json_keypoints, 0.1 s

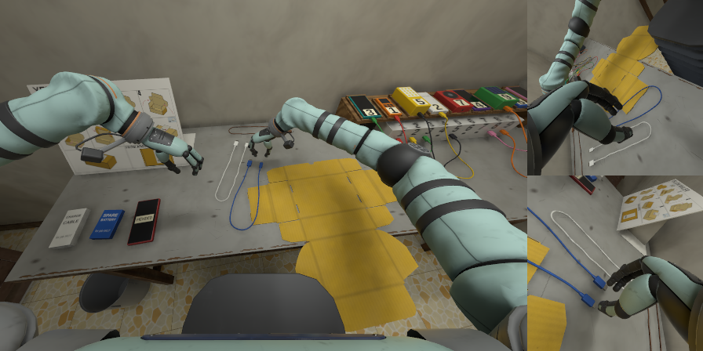R 566 10 64, 0 0 -100, 21 98 0, 26, tips 13 20 105, 20 58 106, 6 59 105. L 388 190 196, 0 0 -100, -3 100 0, 30, tips 13 -18 105, 20 -60 105, 5 -61 106. Base. Head 0 48. Camera 123 1 535, 59 0 -81, 0 -100 0
{"right": {"points": [565.5, 10.5, 183.7, 561.2, -12.3, 63.8, 570.9, 32.5, 63.7], "thumb": [13.3, 20.0, 104.6], "index": [20.3, 58.2, 105.7], "middle": [5.6, 58.7, 105.1]}, "left": {"points": [387.0, 190.4, 316.2, 386.8, 215.5, 196.2, 388.2, 165.5, 196.2], "thumb": [12.8, -17.9, 104.6], "index": [19.9, -60.4, 105.2], "middle": [5.3, -60.7, 105.6]}, "base": [0.0, 0.0, 0.000], "head": [-0.001, 0.839]}

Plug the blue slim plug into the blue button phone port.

{"right": {"points": [560.1, 12.1, 160.5, 555.8, -11.0, 40.6, 565.1, 34.0, 40.4], "thumb": [13.0, 19.2, 104.6], "index": [20.3, 58.1, 105.7]}, "left": {"points": [387.0, 190.4, 316.3, 386.8, 215.4, 196.3, 388.2, 165.4, 196.3], "thumb": [12.9, -17.7, 104.6], "index": [20.5, -60.2, 105.9], "middle": [4.5, -60.4, 105.0]}, "base": [0.2, 0.1, 0.000]}
